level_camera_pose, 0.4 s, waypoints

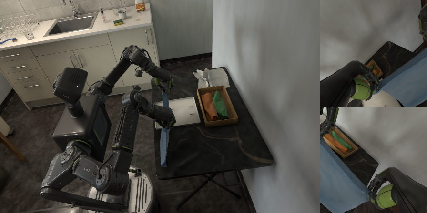R -81 722 679, 0 100 0, 99 0 17, 2, tips 16 39 123, 23 56 125, 6 56 125, -10 43 56, -22 42 51. L -77 699 898, -1 100 0, -99 -1 11, 0, tips 16 -45 122, 24 -52 124, 7 -54 125, -10 -43 56, -22 -42 51. Base. Camera 1029, -10 66 74, 99 15 0
R480680420500600500599500517002t500500500i500500500m500500500r500500500l500500500 L481675475499600500401499511000t500500500i500500500m500500500r500500500l500500500 B500500500

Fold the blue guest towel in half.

R488687420500600500599500517000t501511496i499495498m500495498 L489681475500600500401500511000t500493497i499504498m499506497l501500500
